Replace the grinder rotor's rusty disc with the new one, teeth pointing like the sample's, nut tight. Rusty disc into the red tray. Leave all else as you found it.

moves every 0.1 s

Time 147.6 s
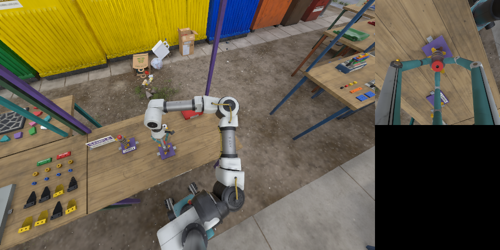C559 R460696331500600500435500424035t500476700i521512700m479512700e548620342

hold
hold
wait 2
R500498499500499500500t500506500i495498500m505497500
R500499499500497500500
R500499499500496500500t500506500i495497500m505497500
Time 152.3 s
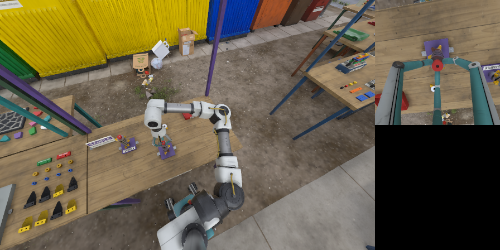C559 R460695331500600500404500529028t500480699i518510700m482510700e545641348

R499499498501539500500t500498500i501502500m498501500
R500499498500553500500t500497500i503502500m497502500
R500499498500564500500i502501500e504494499
R500499499500569500500t500498500
R500499499500572500500
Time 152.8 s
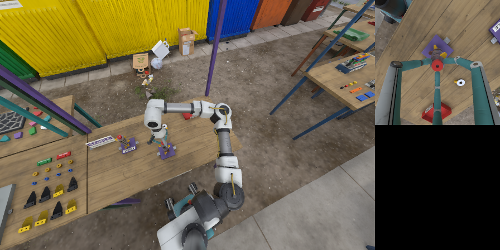C559 R459695331500600500453500589035t500477699i521512699m479512700e545639348

R499499498500573500500t500499500e504493499
R499499498500573500500
R499499498500573500500
R500498498500573500500e503492498
R500498498500573500500
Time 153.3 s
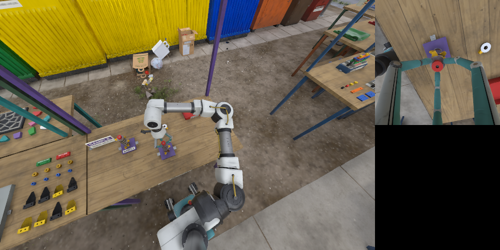C559 R460695330500600500551500586035t500476699i521512699m479512700e546635347

R500499498500573500500
R500500499500573500500e505491498
R499499499500573500500
R500499499501573500500
R500498498500573500500
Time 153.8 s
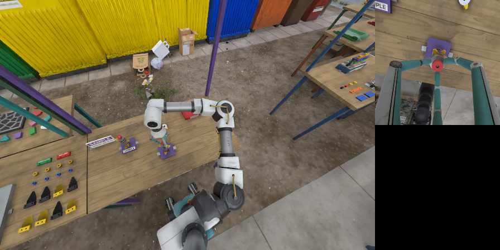C559 R459695331500600500600500501035t500476699i521512699m479512700e546632346

R500499498500573500500e505489497
R499499499500574500500
R500499499500574500500
R499499498500573500500
R499499499500573500500
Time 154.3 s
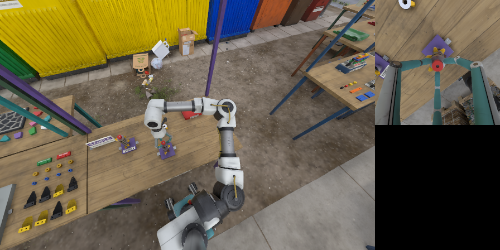C559 R459695331500600500552500415035t500476699i521512699m479512700e547627345

R500499499500572499500e502488496
R500499499500567500500
R499498498500559500500
R500498498500541500500
hold
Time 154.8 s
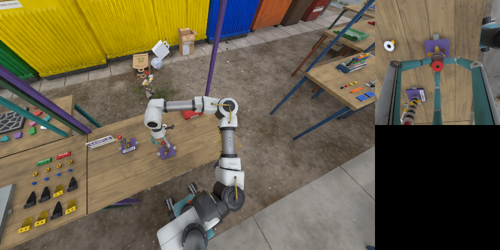C559 R460695331500600500474500403035t500476699i521512699m479512700e548623343

hold
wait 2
R499499499
Rt500505500i496498500m505497500
R499499499500498500500
R500499498500497500500t500505500i496498500m505497500
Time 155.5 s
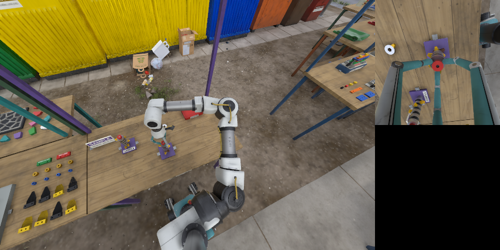C559 R460695331500600500471500404028t500480699i518511699m483510700e548622343

R500499498500496500500t500505500i501500500m505497500
R500499498501494500500t500502500i498498500m504498499
R500499498501493500500t500506498i490494497m510495496
R500499498500484500500t500509496i487492495m514493494
R499499499500471500500i489493496
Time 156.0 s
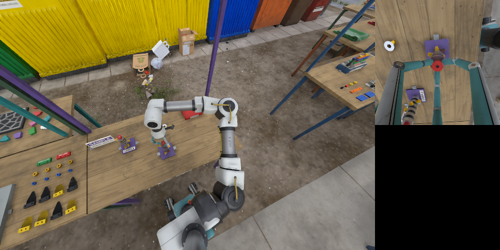C559 R460695331500600500480500402024t500482699i516510699m484508700e548623343

R499499499500455500500t500509497
R499499499500442500500e500509503
R499498499501434500500i489493496m513493495
R499498499501430500500t500510497m514493495
R499499498500429500500i488492496m514492495
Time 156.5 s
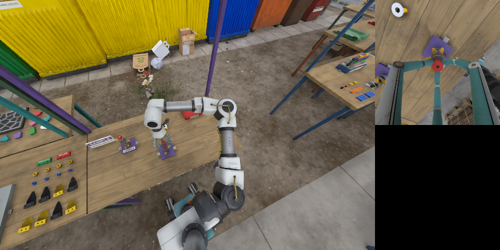C559 R459695331500600500554500416024t500482699i516510699m484509699e547626345

R499499499500429500500m515492495
R499499499500429500500i487491495e501510503
R500498498500428500500t500510497
R500498498500428500500m516491494
R499499498500428500500i487491495
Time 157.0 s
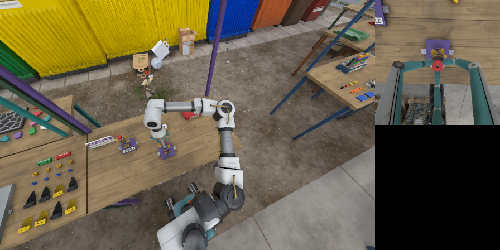C559 R460695331500600500600500500024t500482699i516510699m484509699e546631346

R499499499500428500500t500511497i486491495m517491494
R500499499500428500500e500509502
R499498499500428501500i486490495
R500498499500428501500t500512496m518490493
R500499498500428501500m519491493
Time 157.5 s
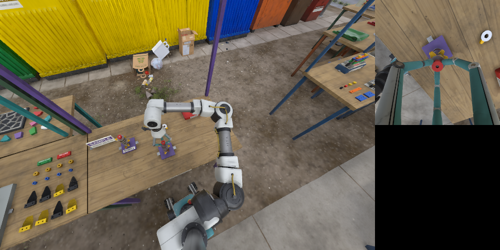C559 R459696332500600500554500584024t500482699i516510699m484508699e545636348

R499499498500428500500i486490494
R499499498501429500500
R499498499501429500500e501508502
R499498499500431500500
R499499499500436500500
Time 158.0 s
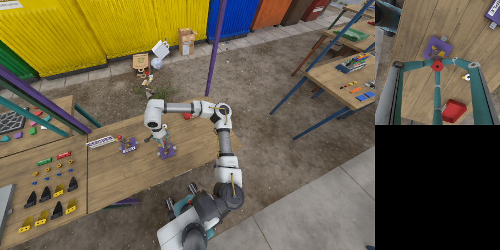C559 R459695331500600500458500591023t500482698i516509699m485509699e545638348

R499498499500450500500
R500497498500470500500i484492494m517490493
R500496498
R499496498
R499496498
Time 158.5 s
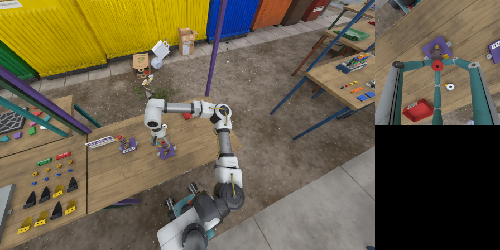C559 R460694330500600500423500564023t500482698i516510699m485509699e545639348

hold
Rm517489493
hold
hold
R500492499
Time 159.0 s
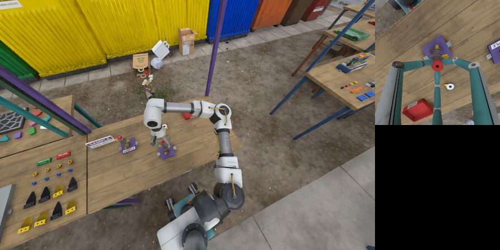C559 R459693330500600500423500564023t500482698i516510699m485508699e545639347

R500485500
R502479506500503500500e505490498
R505479514500508500500e508490498
R510487531500521500500i485490494e517493498
R515501545500535500500
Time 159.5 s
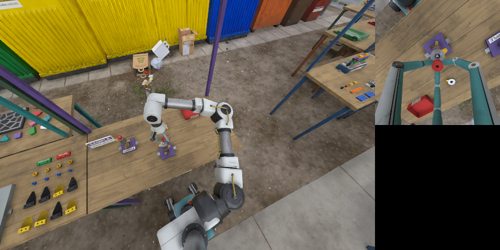C559 R461687335500600500429500571023t500482698i516510699m485508699e546636347

R519519557500550500500
R521537561501561499500
R520552559501567499500m516488493
R517562551501569499500
R514570540501568500500
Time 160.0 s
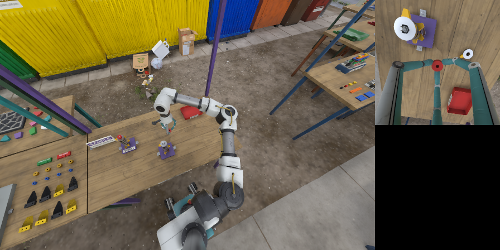C559 R468703359500600499503501600023t500482698i516509699m484508699e555644348

R510574529501564500500e511531502
R507569518501550500500e508528501
R503560509501532500500e504524501
R501542503501517500500
R500528499
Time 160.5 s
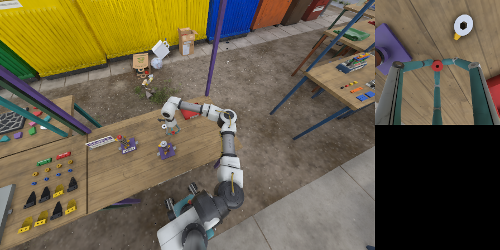C559 R471729367501600499562500578023t500482698i516509699m484508699e557653348

R500516499
R500510499
R500505499
hold
hold
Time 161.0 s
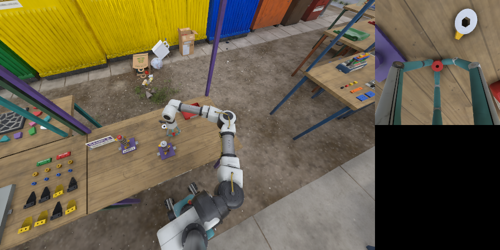C559 R471734367500600500564500577023t500482698i516509699m484508699e557656348

hold
R499499498500498500500t500509497i489493496m513491495
Rt500503499i496498499m504497499
R499499498500498500500t500499500i501500500m499500500
Rt500499500i501501500m499501500
R500499499500500500500t500499500i501501500m499501500
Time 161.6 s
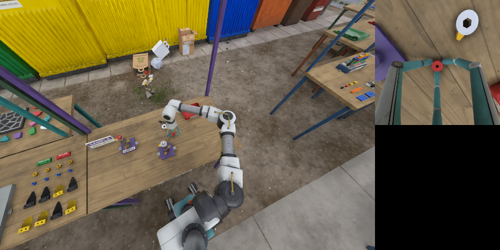C559 R471734367500600500563500578027t500480699i518510699m483509700e557656348

R500498499500502500500t500498500i502501500m498501500
R500492499t500494500i505503500m494503500
R500482498501502500500t500489500i510506500m490507500
R499465498501505500500t500485501i513508501m487509500
R499448497500512500500t500483501i515508501m486509500
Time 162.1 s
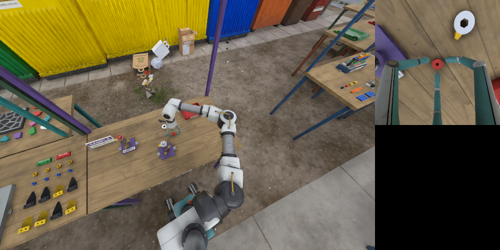C559 R471730367500600500565500576053t500467699i528516699m472516700e558654348

R498432494500528500500t500483500i515509500m485509500
R497424488500543500500t500489500m489506500
R495420480500554500500e494464497
R492421471500559500500i502501500e492463496
R489429460500560500500e490463495
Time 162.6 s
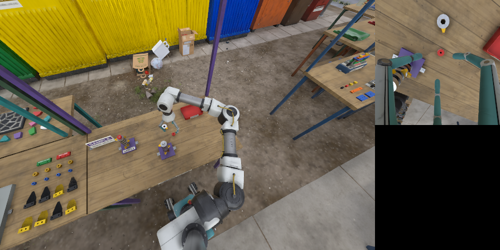C559 R469701362500600500596500529087t500450700i543525699m457525700e556641347

R486441449500559500500
R484459441500557499500
R483478437500553499500
R484497441499544499500
R487512450499533500500
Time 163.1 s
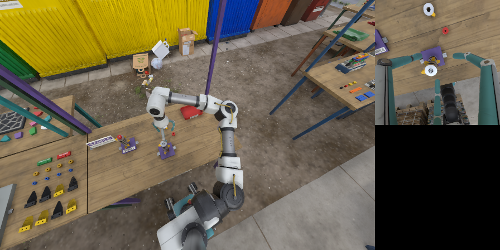C559 R463686341500600501589500455087t500450700i543525700m457525700e549631346

R492525466499520500500
R496534480e500512503
R498544491500504500500
R499550496
R500552498
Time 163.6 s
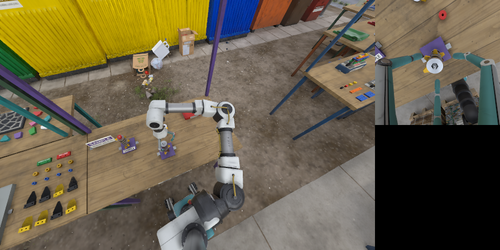C559 R461700332500600500580500440087t500450700i543525700m457525700e548635347

R500549498
R500540499
R500529499
R500516498
R500507498
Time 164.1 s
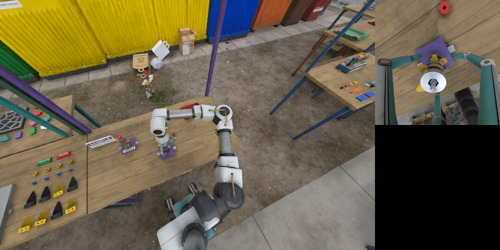C559 R461716332500600500580500440087t500450700i543525700m457525700e548643348

hold
hold
hold
Rt500503500i498499500m503499500
Rt500505500i496497500m504498500
Rt500505500m504498500
